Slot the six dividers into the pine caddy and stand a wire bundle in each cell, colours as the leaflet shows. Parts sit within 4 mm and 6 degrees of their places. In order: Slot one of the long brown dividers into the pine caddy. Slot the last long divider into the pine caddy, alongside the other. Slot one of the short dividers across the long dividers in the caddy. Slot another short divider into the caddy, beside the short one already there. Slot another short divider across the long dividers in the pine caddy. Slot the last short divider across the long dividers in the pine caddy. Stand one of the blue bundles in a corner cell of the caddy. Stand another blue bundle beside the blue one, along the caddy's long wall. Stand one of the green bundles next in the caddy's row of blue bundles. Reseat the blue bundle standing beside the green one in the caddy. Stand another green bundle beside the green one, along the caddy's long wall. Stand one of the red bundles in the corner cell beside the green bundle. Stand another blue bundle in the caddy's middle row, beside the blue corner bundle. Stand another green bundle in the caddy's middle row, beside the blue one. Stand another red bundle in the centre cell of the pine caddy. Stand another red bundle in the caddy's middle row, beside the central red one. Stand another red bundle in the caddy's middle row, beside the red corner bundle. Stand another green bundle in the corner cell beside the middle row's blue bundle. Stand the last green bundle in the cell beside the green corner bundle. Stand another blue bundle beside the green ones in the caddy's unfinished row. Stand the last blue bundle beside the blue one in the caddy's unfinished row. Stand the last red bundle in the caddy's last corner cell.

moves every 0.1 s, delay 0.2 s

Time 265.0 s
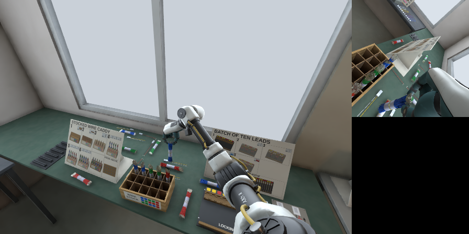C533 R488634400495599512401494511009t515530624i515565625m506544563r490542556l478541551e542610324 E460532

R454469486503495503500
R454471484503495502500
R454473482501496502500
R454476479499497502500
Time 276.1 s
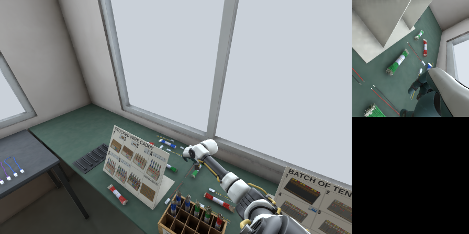C533 R521678404516596524413502549019t515523625i515571626m507544574r490541566l479540560e559621307 E460532

hold
hold
hold
hold
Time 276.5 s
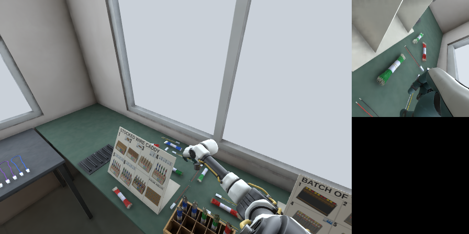C533 R521678404515596524413502549019t515523625i515571626m507544574r490541566l479540560e560621306 E460532

hold
hold
hold
hold
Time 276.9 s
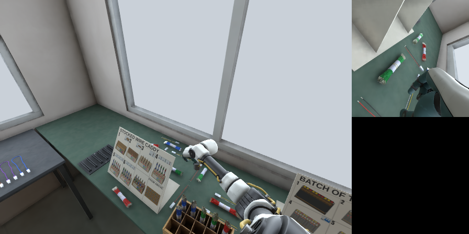C533 R521678405515596524413501549019t515523625i515571626m507544574r490541566l479540560e559621307 E460532

hold
R510499501501501499500
R521501505502502498500
R534503508504503497500
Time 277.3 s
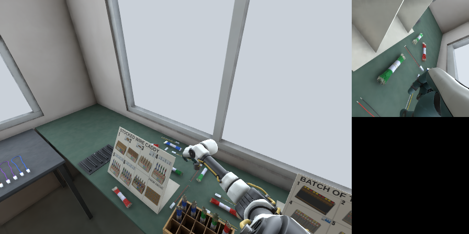C533 R521678405515596524413501549019t515523625i515571626m507544574r490541566l479540560e560621307 E460532

R543504510505504497500
R546504509505505497500
R542503508505505497500
R534505505505504498500
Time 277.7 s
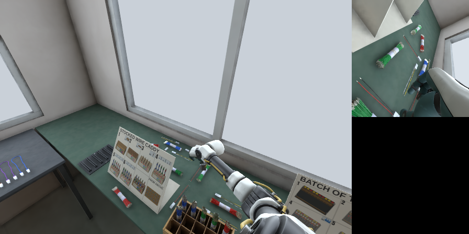C533 R536680409520594528416502554019t515523625i515571626m507544574r490541566l479540560e566617307 E460532

R524505503504503500500
R513503501503502500500
hold
hold
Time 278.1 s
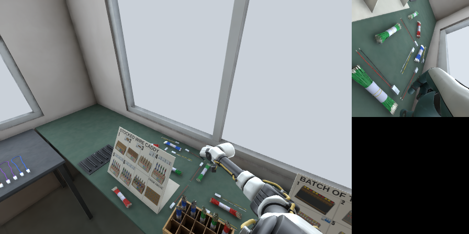C533 R550682411523591533419500558019t515523625i515571626m507544574r490541566l479540560e569615307 E460532

hold
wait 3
R498499499
hold
hold
